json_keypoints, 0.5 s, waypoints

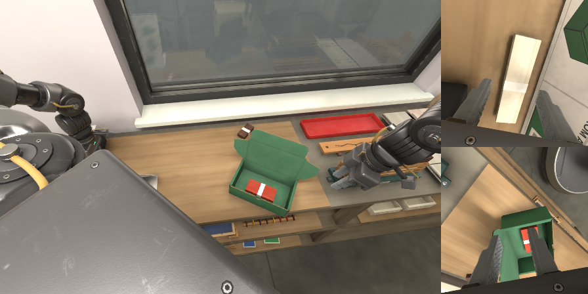R 551 -41 214, -5 25 -97, -98 -20 0, 34. L 171 697 71, -12 -7 -99, -70 -70 13, 59. Base. Head 38 52. Camera 110 47 741, 49 38 -78, 61 -79 0
{"right": {"points": [557.9, -71.5, 330.3, 577.7, -35.4, 214.4, 525.0, -46.4, 214.4]}, "left": {"points": [185.2, 705.1, 190.0, 143.0, 669.4, 76.5, 198.1, 724.7, 65.9]}, "base": [0.0, 0.0, 0.000], "head": [0.661, 0.901]}

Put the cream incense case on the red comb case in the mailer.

{"right": {"points": [557.7, -71.7, 330.5, 577.6, -35.6, 214.6, 524.8, -46.6, 214.7]}, "left": {"points": [176.5, 699.3, 150.0, 138.3, 667.8, 34.8, 189.8, 718.6, 26.8]}, "base": [-0.1, 0.0, 0.000]}
